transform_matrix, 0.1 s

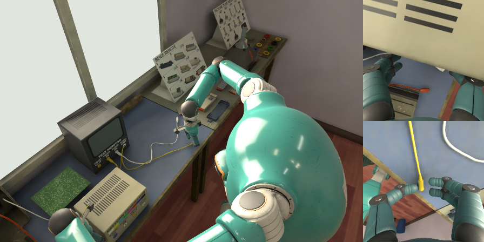R 310 -264 24, -6 -13 -99, 56 -83 8, 19, tips 0 -19 129, 12 17 130, -12 18 130. L 589 258 58, 8 -24 -97, -97 21 -13, 90, tips 0 54 145, 12 -53 147, -12 -53 147. Base. Camera 194 535 967, 15 -69 -71, -98 -21 0
right matrix: 0.828 0.557 -0.057 0.310 0.547 -0.827 -0.133 -0.264 -0.121 0.079 -0.989 0.024; gripper: 0.019; thumb: 0.000 -0.019 0.129; index: 0.012 0.017 0.130; middle: -0.012 0.018 0.130
left matrix: -0.232 -0.970 0.077 0.589 -0.948 0.207 -0.242 0.258 0.219 -0.129 -0.967 0.058; gripper: 0.090; thumb: 0.000 0.054 0.145; index: 0.012 -0.053 0.147; middle: -0.012 -0.053 0.147
base: 0.000 0.000 0.000

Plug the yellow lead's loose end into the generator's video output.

right matrix: 0.828 0.558 -0.057 0.310 0.548 -0.826 -0.133 -0.263 -0.121 0.079 -0.989 0.021; gripper: 0.020; middle: -0.012 0.018 0.131
left matrix: -0.230 -0.970 0.078 0.589 -0.948 0.205 -0.242 0.258 0.219 -0.130 -0.967 0.058; gripper: 0.091; thumb: 0.000 0.055 0.145; index: 0.012 -0.053 0.146
